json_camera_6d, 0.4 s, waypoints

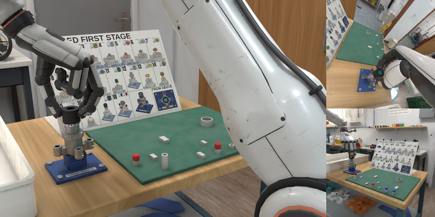R -206 0 791, 0 94 34, 99 -5 16, 31, tips 19 39 176, 34 91 178, 9 93 177, -15 61 79, -31 59 72. Base. Camera 406, 0 -95 -32
{"arm": {"position": [-0.206, 0.000, 0.791], "rotation": [-0.164, -0.339, 0.926, 0.986, -0.053, 0.156], "gripper": 0.031, "thumb": [0.019, 0.039, 0.176], "index": [0.034, 0.091, 0.178], "middle": [0.009, 0.093, 0.177], "ring": [-0.015, 0.061, 0.079], "little": [-0.031, 0.059, 0.072]}, "base": [0.000, 0.000, 0.000]}

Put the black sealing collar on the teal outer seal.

{"arm": {"position": [-0.206, 0.000, 0.791], "rotation": [-0.560, -0.276, 0.781, 0.828, -0.183, 0.529], "gripper": 0.037, "thumb": [0.020, 0.037, 0.177], "index": [0.034, 0.094, 0.178], "middle": [0.009, 0.096, 0.178], "ring": [-0.015, 0.060, 0.079], "little": [-0.031, 0.059, 0.072]}, "base": [0.000, 0.000, 0.000]}
